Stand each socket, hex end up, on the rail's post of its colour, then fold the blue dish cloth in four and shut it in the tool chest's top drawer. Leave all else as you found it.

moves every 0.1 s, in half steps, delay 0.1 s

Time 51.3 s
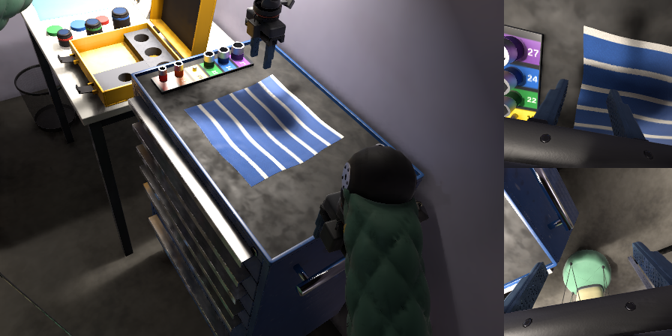C549 R547645332500600500534500406110e527617210 L523656487499600500554500416051e394597504

L586500419e615498460
L585500423e607498456
L586500421
L584500423
L584500419
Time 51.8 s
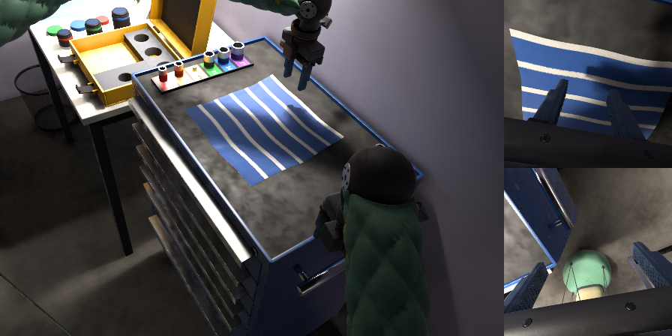C549 R547645332500600500534500406110e527617210 L545657467499600500554500416051e418595495

L584500423
L586498421
L584500423e605508426
L584500421e604508420
L584498423e599508415
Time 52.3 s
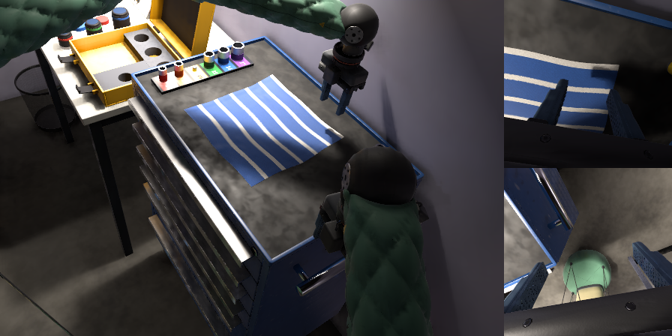C549 R547645331500600500534500406110e527617210 L567658447499600500554500416051e441596480

L584500423
L585500423
L579500428
L567498439
L547498456
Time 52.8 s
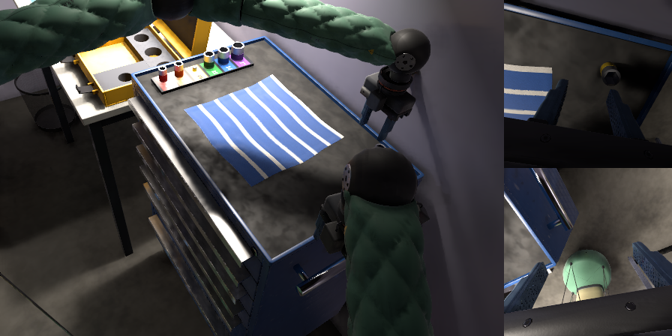C549 R548645331500600500534500406110e527617210 L589658427499600500554500416051e463596460

L523498477
hold
hold
L496496501500500498500
hold
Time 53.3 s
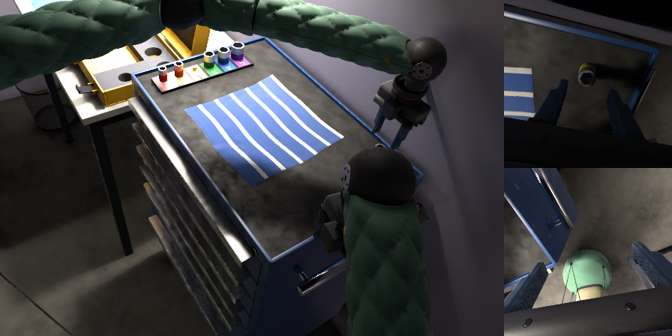C549 R547645331500600500534500406110e527617210 L594658423500600500554500416051e469597452

L498500500
L497516504
L499532506
L499546508
L499548506
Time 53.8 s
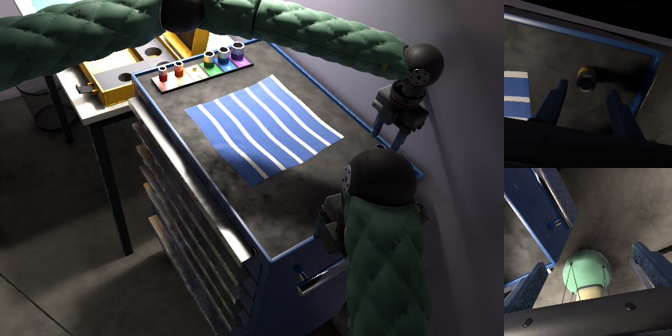C549 R547645331500600500534500406110e527617210 L594663423500600500554500416051e469599452

L495546503
L496536501
L496518501
hold
hold
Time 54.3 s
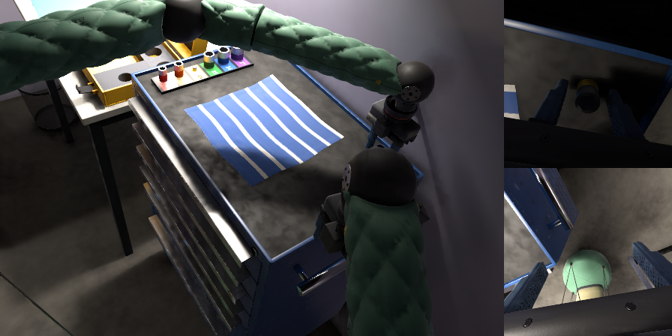C549 R547645331500600500534500406110e527617210 L594673424500600500554500416051e469604452

L496498499500500500466
hold
L498498502
hold
hold
hold
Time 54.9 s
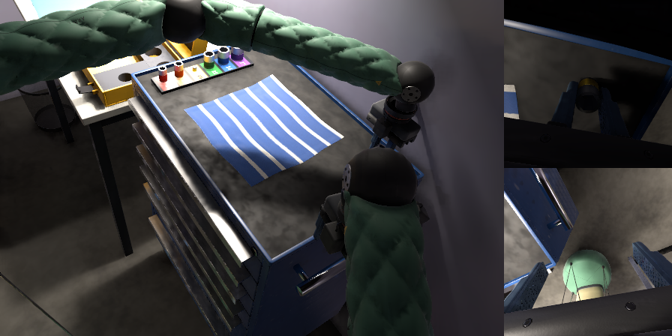C549 R547645331500600500534500406110e527617210 L594673424500600500554500416027e470604452

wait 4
L495498503
hold
hold
L498498502
hold
L498496502
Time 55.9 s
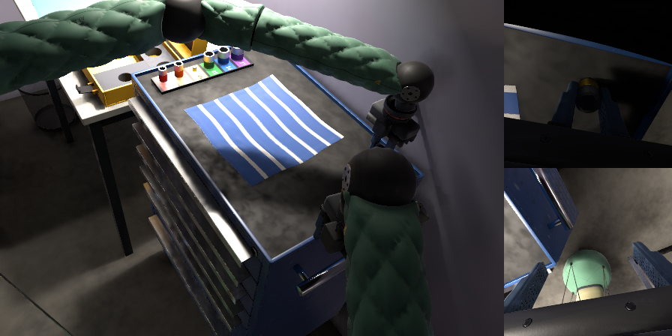C549 R547645331500600500534500406110e527617210 L594673424500600500554500416027e469604452

L496474501
L494446501
L481418509
L461410521
L434432539
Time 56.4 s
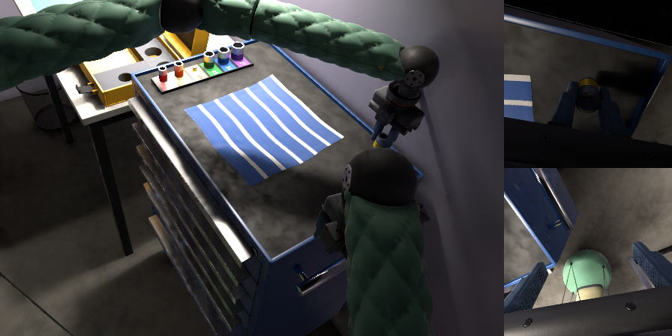C549 R548645331500600500534500406110e527617210 L592662425500600500554500416027e468600454

L414464555e447486561
L403492561
L403498561
L399500561
L401498557
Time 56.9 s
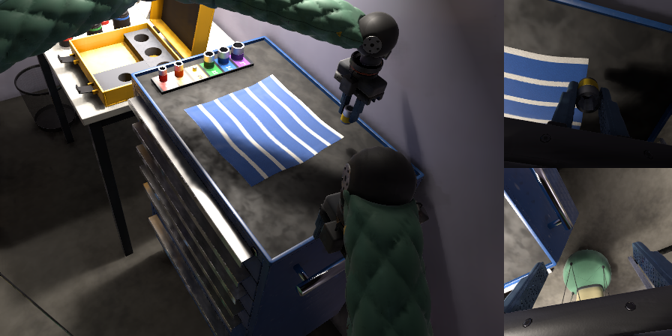C549 R547645331500600500534500406110e527617210 L570655439501600500554500416027e450594473

L401498559
L401498559
L399498561e420506549
L399498561e419504545
L401498559e420508541
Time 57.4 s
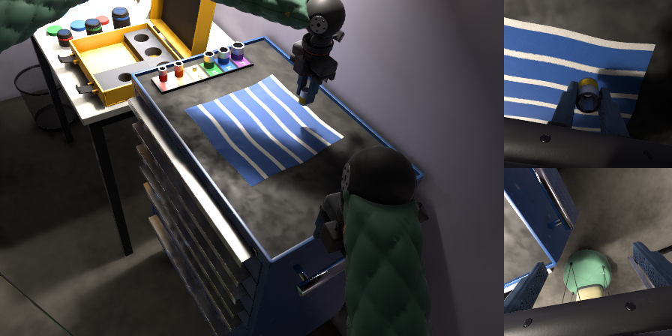C549 R547645332500600500534500406110e527617210 L546656454501600500554500416027e426595491

L401498557e420512537
L401498557e421512533
L401498557e415510531
L401498559
L401496557
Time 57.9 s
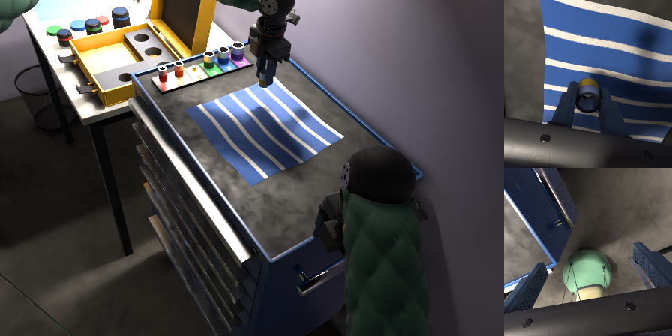C549 R547645332500600500534500406110e527617210 L521656470500600500554500416027e400596502

L403496555
L401496557
L401496557
L401496557e416512508
L403496555e417506504
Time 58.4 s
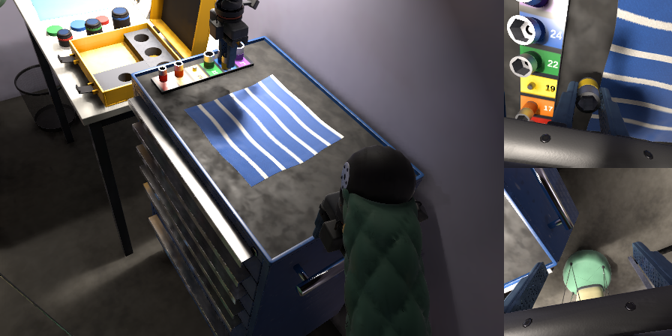C549 R547645332500600500534500406110e527617210 L496656486500600500554500416027e373599508

L406496553
L419496545
L439498532
L467498518
hold
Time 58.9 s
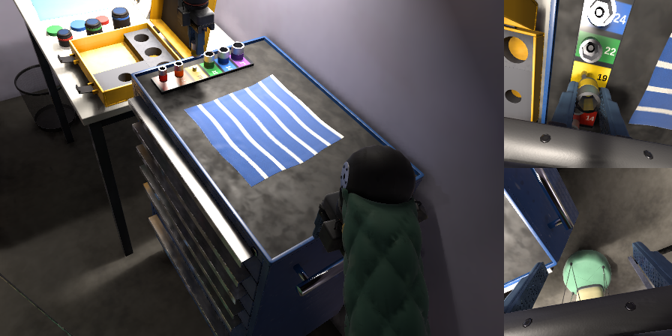C549 R547645332500600500534500406110e527617210 L476656498500600500554500416027e351602509

hold
hold
hold
L496494497
L497494495
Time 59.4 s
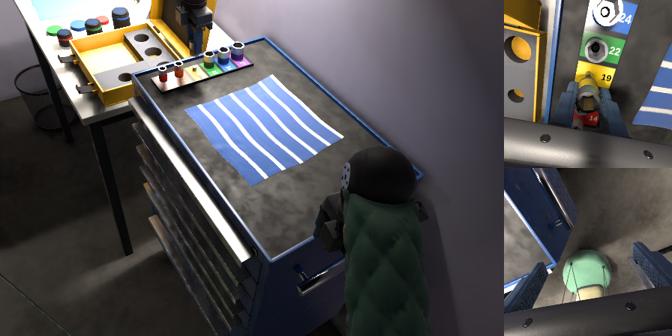C549 R547645332500600500534500406110e527617210 L476656498500600500554500416027e349602508

L499494494
L499494494
hold
hold
L499518496
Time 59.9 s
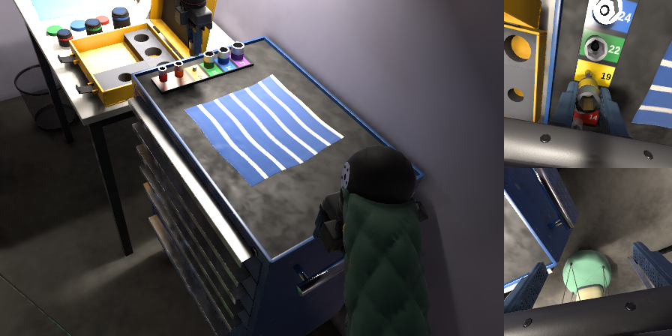C549 R547645332500600500534500406110e527617210 L476656498500600500554500416027e349602508

L499542496
L499552496
L498544498
L498536498
L496526497
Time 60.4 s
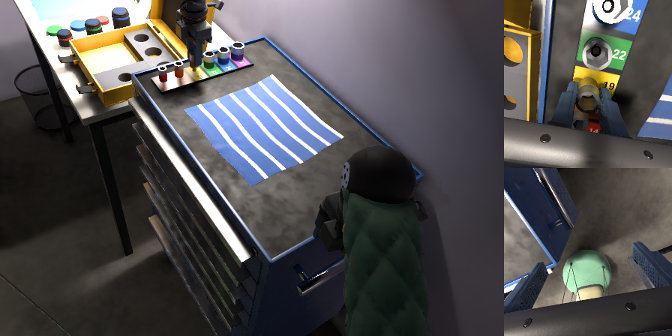C549 R547645332500600500534500406110e527617210 L476667498500600500554500416027e349604509

L497514495
hold
hold
R497502524500510500460e512474530 L498498498500500500518
R497508552500522500460e521468555 L498494498
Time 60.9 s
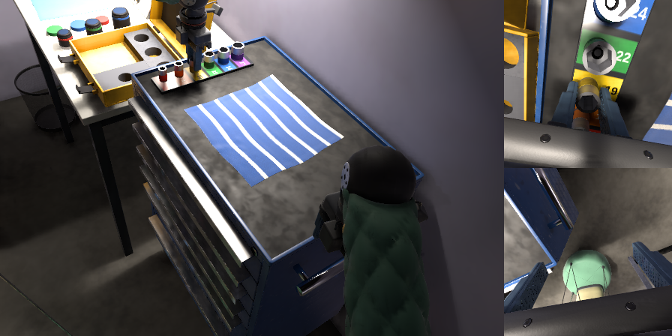C549 R547645332500600500534500406110e527617210 L476670497500600500554500416027e349605509

R495512582500534500460e527484581 L498472498
R494518598500542500460 L501446496500498500500
R493520606500544498463 L510426489500492500500
R493520606502544498500 L519424480500482500500
R494518604502544500500 L528444474500466500500e546482502
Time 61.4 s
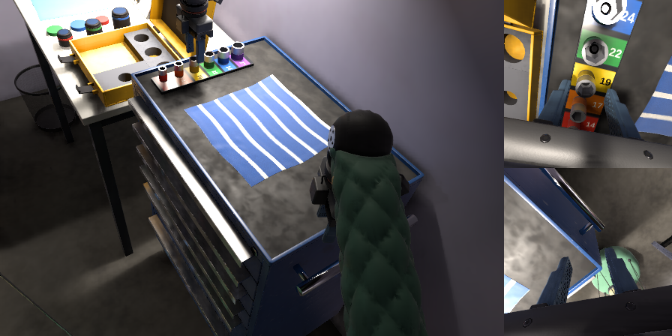C549 R546650356500600499501499400044e533613229 L477660497500600500558500418045e349604509

R494518604502544500500 L535470469500452500500e554484502
R493518608500546498500 L541488465500444500500e563482501
R493520606500546498500 L543496464500442500500e569488500
R493516606502544498500 L546494462500442500500
R493518608502544498500 L544498460500442500500
